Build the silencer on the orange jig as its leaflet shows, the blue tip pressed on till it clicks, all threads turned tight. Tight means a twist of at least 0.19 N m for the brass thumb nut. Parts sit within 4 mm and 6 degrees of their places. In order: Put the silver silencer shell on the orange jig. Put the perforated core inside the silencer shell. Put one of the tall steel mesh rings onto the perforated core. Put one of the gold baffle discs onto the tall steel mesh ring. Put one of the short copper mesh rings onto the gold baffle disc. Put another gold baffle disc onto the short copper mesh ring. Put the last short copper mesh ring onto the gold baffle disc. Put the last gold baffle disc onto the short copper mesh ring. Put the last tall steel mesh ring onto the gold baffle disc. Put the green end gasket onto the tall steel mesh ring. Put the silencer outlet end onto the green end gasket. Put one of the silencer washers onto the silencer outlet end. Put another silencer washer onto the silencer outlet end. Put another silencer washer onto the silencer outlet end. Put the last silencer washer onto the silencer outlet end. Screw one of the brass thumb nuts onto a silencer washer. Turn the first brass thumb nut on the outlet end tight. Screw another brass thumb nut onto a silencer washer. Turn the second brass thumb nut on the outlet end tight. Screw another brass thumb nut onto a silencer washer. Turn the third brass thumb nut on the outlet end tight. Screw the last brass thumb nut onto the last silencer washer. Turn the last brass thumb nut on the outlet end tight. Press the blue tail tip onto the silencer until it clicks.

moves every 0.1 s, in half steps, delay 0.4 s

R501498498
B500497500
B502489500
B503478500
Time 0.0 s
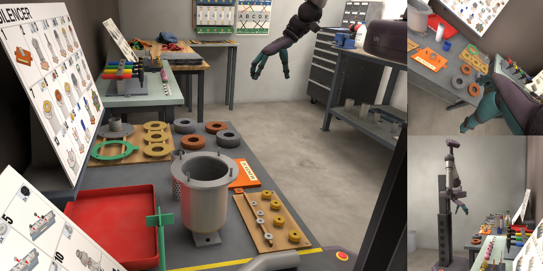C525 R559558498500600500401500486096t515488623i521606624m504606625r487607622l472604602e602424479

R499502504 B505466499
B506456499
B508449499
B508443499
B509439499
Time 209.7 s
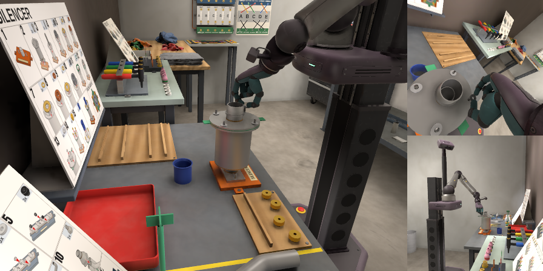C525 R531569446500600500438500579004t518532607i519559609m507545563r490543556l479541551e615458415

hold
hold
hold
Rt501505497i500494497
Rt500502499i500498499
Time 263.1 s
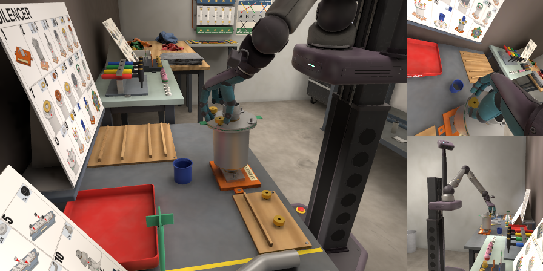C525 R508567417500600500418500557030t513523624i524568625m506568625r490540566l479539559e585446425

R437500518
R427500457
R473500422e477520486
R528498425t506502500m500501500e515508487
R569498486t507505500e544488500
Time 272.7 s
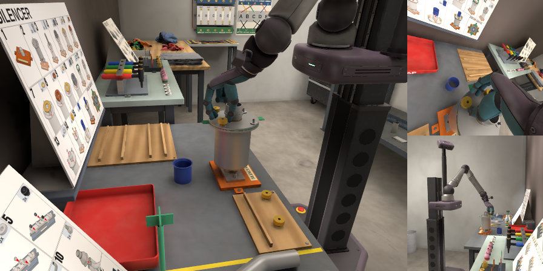C525 R509568423500600500418500557029t509524624i524568626m506568625r490540566l479539559e585444427

R507502546
R471502515500484500500m499494498
R466502499500454500500
R483500499500426500500i499496499m499500500
R496498501500410500500m500501501
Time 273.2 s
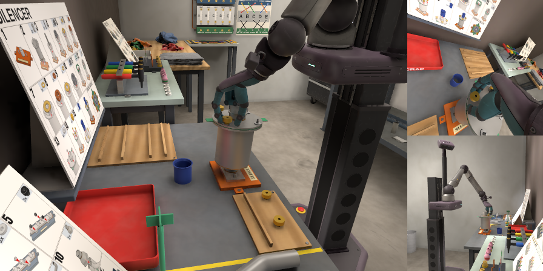C525 R517568420500600499417500556031t516526625i525571626m507571626r490540566l479539559e589444426

R503498503500422500500
R505498503500450500500i500501500
hold
hold
hold
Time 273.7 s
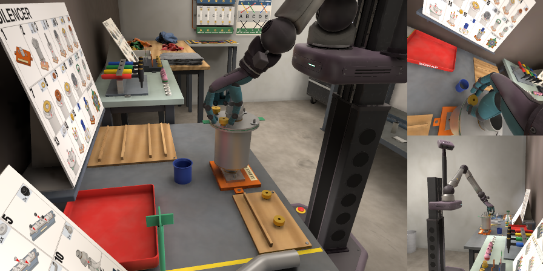C525 R512568420500600500402500520028t515525625i523568625m506568626r490540566l479539559e590444426

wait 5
Rt500506500i500495500m500494500
hold
Rt500503500i500495500m500494499
Rt500500499i500495500m500494499
Rt500503499i500499500m500498499
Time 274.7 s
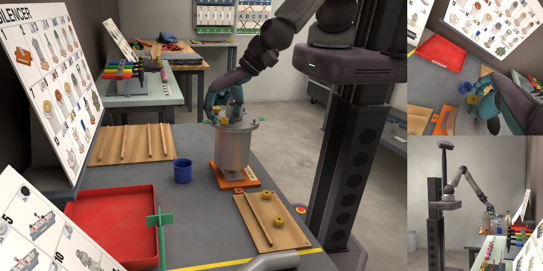C525 R512568420500600500400500504028t515525625i523569625m506569626r490540566l479539559e593446424

Rt501510498i500498499m500497499r500500499l500500499
Rt501516496i499496498m500496498r500500497l501500497
Rt501518495i499494498m500494497
R501498502500510500500t501516495r500500497l501501497
R501498502500526500500m499493497r500500497l501500498
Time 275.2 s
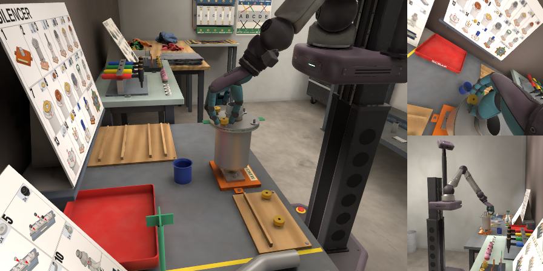C525 R512568420500600500400500504021t515527625i524563626m506562626r490540566l479539559e593446424

R501498502500540500500t502515496l500500498e473484520
R501498502500548500500r500500497l500500498
R501498502500542500500
Rt505515496i499494498r500501497l500501498
hold
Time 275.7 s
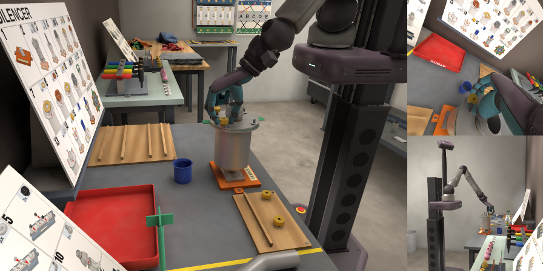C525 R513568420500600500400500509018t514529624i524563625m506562625r490540562l479540556e592445425

R501498502
Rt507516496r499501498l500501498
hold
hold
R499498502500514500500t508524492i498490497m500490496r500501500
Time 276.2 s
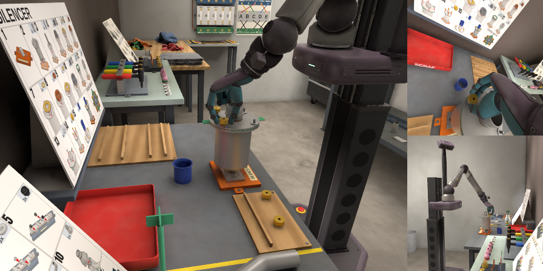C525 R513568420500600500406500533018t512529624i524563625m506562625r491541558l479540553e588444427

R499498502500530500500t509532487i497485495m500486494
R499498502498540501500t510533486m500486493
R500498500498544501500i497485495m499486494
R500498500500544500500t511533486r500501499
R500498500500544500500
R501498502500532500500
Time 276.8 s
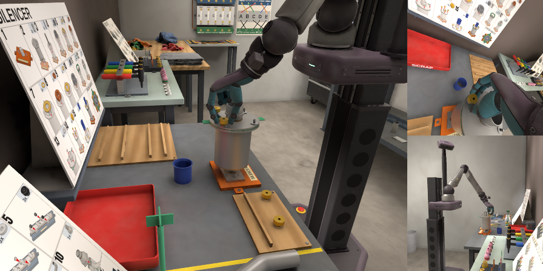C525 R513568420500600500408500539017t512530624i524562625m506561625r490542556l478541551e587444427

hold
Rt512533486i498484494
hold
hold
R499498502500514500500
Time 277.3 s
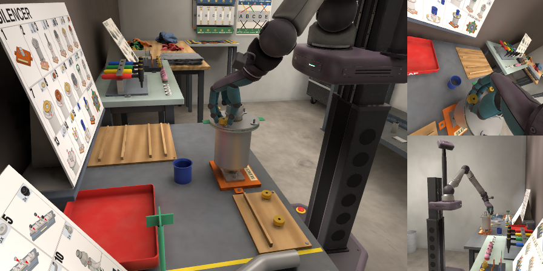C525 R513568420500600500423500564016t512531624i523563625m505560625r490543556l478541551e585446426

R498498501500526500500
R498498501500536500500t513533486i496483494
R498498501500538500500
R499498502500540500500
R499498502500538500500
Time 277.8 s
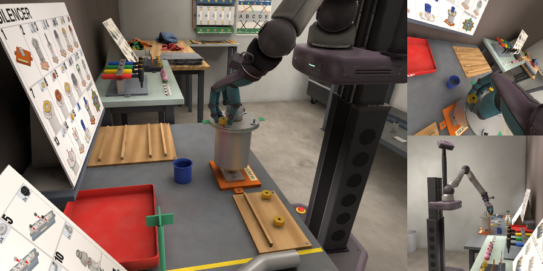C525 R513568420500600500427500569015t512531624i524562625m505560625r490543556l478541551e585446425

R499498502500528500500
hold
R499498502498508501500t515533485i498483493
hold
hold
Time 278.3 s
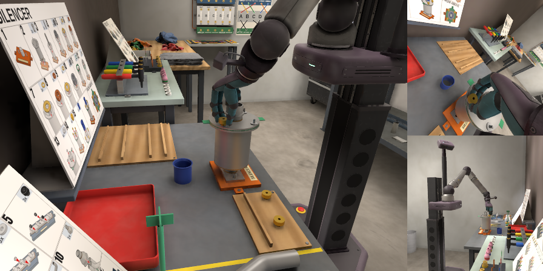C525 R513568420500600500447500585016t511531624i523563625m505560625r490543556l478541551e582449424

hold
R499498502500512500500
R499498502500520500500
R499498502500528500500t517533485i497483493
R498498501500530500500
R499498502
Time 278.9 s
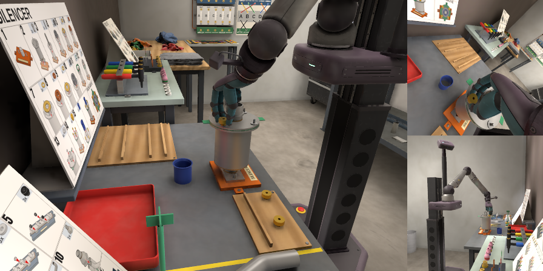C525 R513568420500600500451500587015t511531624i524562625m505560625r490543556l478541551e581449423

hold
Rt511533485i496483493m501486493
hold
hold
Rt506518495i497491497m500492497
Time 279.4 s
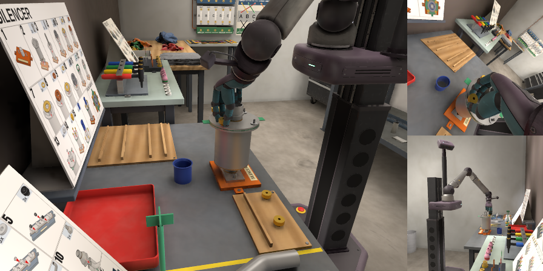C525 R513568420500600500465500594016t516530624i525562625m504561625r490543556l478541551e579451422

Rt500501500i501500500m499499500
Rt500498500i500502500m499501500
Rt501497500i501505500m499504500
Rt501492499i500511500m500510499r500499502l500499501
R501500502500502500500t501492499i499509500m501510499r500497503l500498505
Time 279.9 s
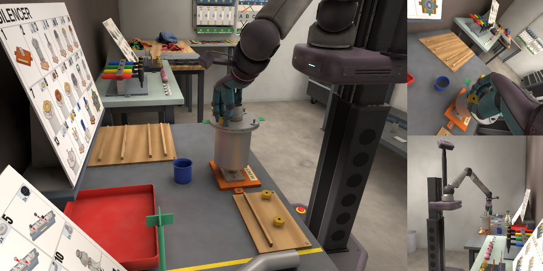C525 R513568420500600500466500594017t516529625i524562625m506562626r490543556l478541551e579452422

Rt499495500i499505501m501506500r500498506
Rt499500500i499500500r500499504
R502490501
R502476501r500500502l501500502
R506452500498498501500e511468524
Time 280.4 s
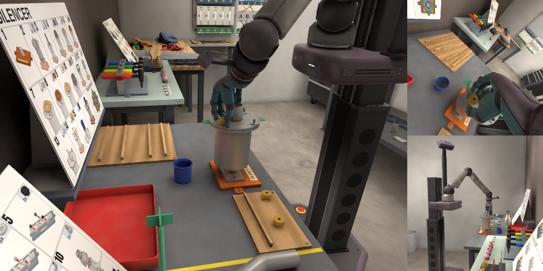C525 R512568420500600500467500594037t516520624i525572625m505572625r490541558l478540554e578452422

R512424497498492501500r500500502e521450538
R522420491500482500500r500500502l500500502
R538440481500470500500m501500500r500500502
R550472473500462500500r500500502l500500502
R559496468500456500500
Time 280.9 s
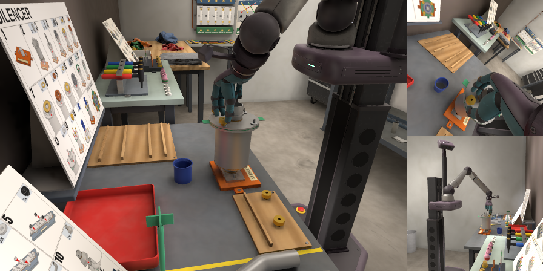C525 R513563420500600500467500594035t515521624i524571625m506572625r490540563l479539557e579450424

R561510468500454500500
R559520468500452500500
R559530468500454500500
R559536466500454500500
R561544466500454500500
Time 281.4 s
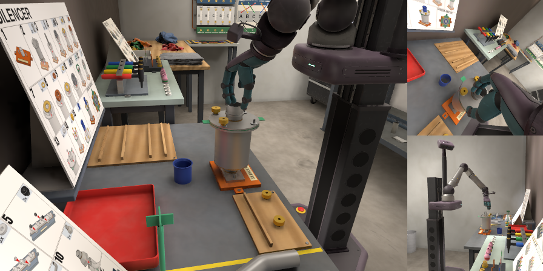C525 R521555415500600499446501584035t515521624i524571625m507572625r490540566l478539560e588440430

R561554468500452500500
R554574472498458501500
R541598478498468501500
R529620485500478500500
R518632491500486500500
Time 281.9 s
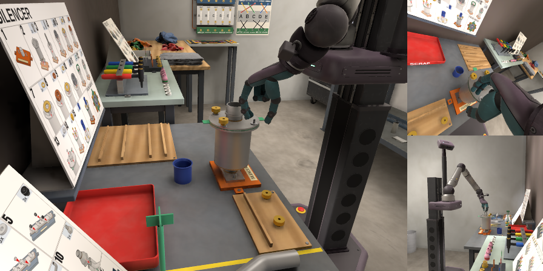C525 R534562407500600500421500561035t515521624i524571625m507572625r490540566l478539560e596440430

R513634496500490500500
R510630499e510614433
R508612500498494501500e505604446
R506586500e506578463
R504554501e504552478
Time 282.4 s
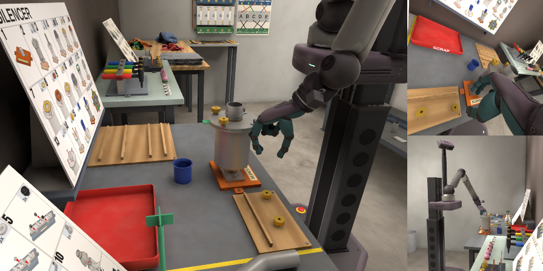C525 R541585403500600500410500544035t515521624i524571625m507572625r490540566l478539560e603453418

R502526501e503528489
R501510502
hold
hold
hold
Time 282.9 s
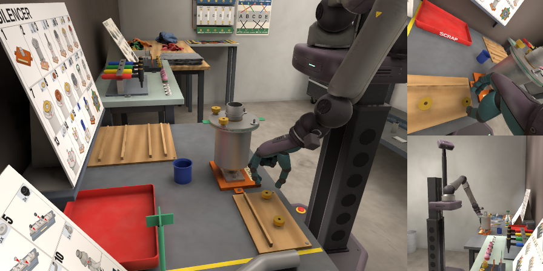C525 R542604403500600500409500541035t515521624i524571625m507572625r490540566l478539560e604472407

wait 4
R501508502
R501520504
R501532504
R501536502
R501532502
R501526502
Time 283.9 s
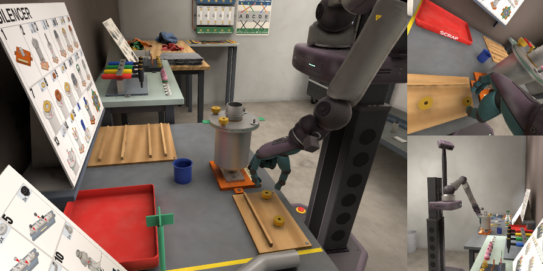C525 R542605403500600499409500541035t515521624i524571625m507572625r490540566l478539560e605474406

hold
hold
hold
hold
Rt500505500i500496500m500495500
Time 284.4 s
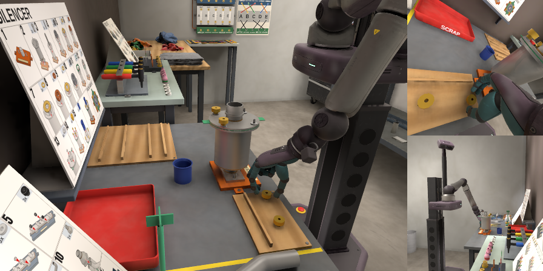C525 R542612403500600499409500541035t515521624i524571625m507572625r490540566l478539560e605480404

hold
Ri500496500m500495500
Rt500504500i500496500m500495500
Rt500504500i500496500m500495500
Rt500504500i500496500m500495500
Rt500499500i500496500
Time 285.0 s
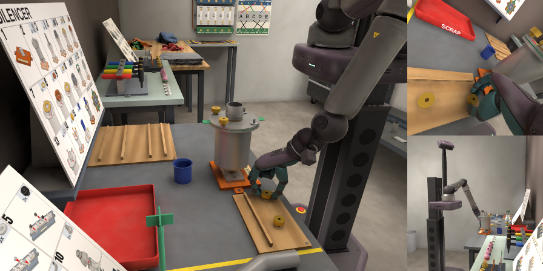C525 R542613403500600499409500541027t515526624i524568625m507568625r490540566l478539560e605481404

Rt500505499i499499500m499498499
Rt501511497i499497499m499496498r500500498l500500498
Rt501516495i499496498m499495497r500500497l501500497
Rt501514496i499494498m500494497
Ri499493498m500493497r500500497l501501497
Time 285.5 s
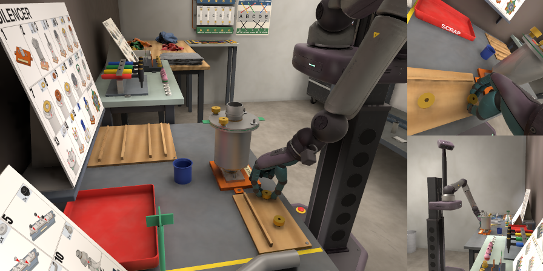C525 R542613403500600499409500541021t515527625i524563625m507563626r490540566l478539560e605481404

Ri499492498r500500497
Rl500500498
Rr500500497l500500498
hold
Rr500501497l500501498
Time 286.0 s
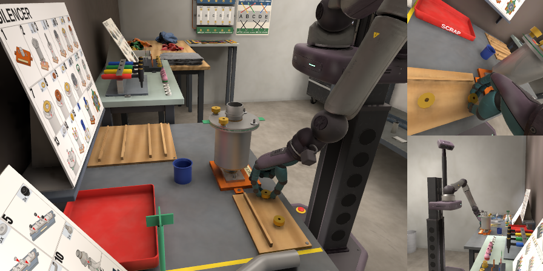C525 R542613403500600499409500541018t515530624i524564625m506563625r490540562l479540556e605481404

R501492502
R501478502
R501450502r499501499l500501498
R501418502
R499390504
R500374506r500501499
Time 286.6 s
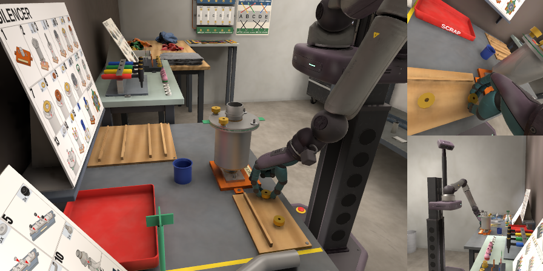C525 R542613403500600499409500541018t515530624i524564625m506563625r491541557l479541553e605481404

R498366509e488378566
R499362511
R496364516500502500500
R493366527500504500500
R488374545502506499500
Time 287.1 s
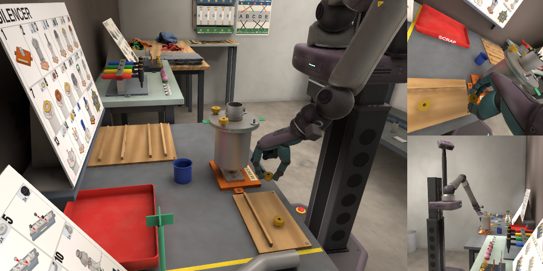C525 R542596403500600499409500541018t515530624i524564625m506563625r490542556l478542551e605466410

R482388568502508499500
R476408590500510500500
R471430608500514500500
R469450622500516500500
R466468628500516500500
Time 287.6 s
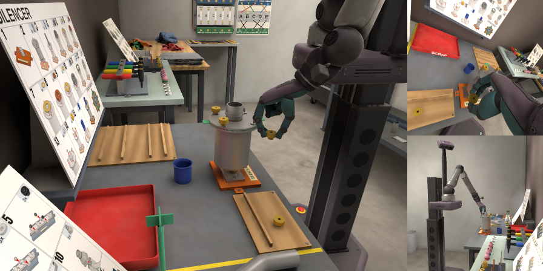C525 R541568407500600499410500543018t515530624i524564625m506563625r490543556l478542551e603441428

R466486627500516500500
R469504615500514500500
R476520590
R486532554502506499500
R495532524e488522466
